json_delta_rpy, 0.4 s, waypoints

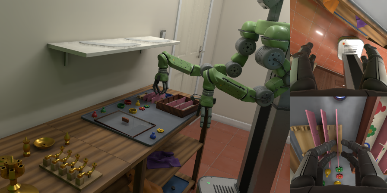R 598 -226 73, 0 1 -100, -87 50 1, 12, tips 18 -14 147, 18 14 147, -18 14 146, -18 -14 147. L 363 218 86, 0 0 -100, 0 -100 0, 126, tips 18 74 147, 18 -74 147, -18 -74 147, -18 74 147. Base. Camera 688 1586 657, 1 -95 -33, -99 -4 11

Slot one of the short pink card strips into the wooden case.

{"right": {"position": {"x": 4.8, "y": 1.2, "z": -19.6}, "rotation": {"roll": -0.5, "pitch": -0.1, "yaw": -0.5}, "grip": 0.02, "thumb": {"thumb_x": 0.0, "thumb_y": 6.0, "thumb_z": 0.0}, "index": {"index_x": 0.0, "index_y": -6.0, "index_z": 0.0}, "middle": {"middle_x": 0.0, "middle_y": -4.0, "middle_z": 1.0}, "ring": {"ring_x": 0.0, "ring_y": 6.0, "ring_z": 0.0}}, "left": {"position": {"x": 0.4, "y": -0.2, "z": -0.1}}, "base": {"forward": 0.0, "left": -0.1, "turn_left": 0.0}}
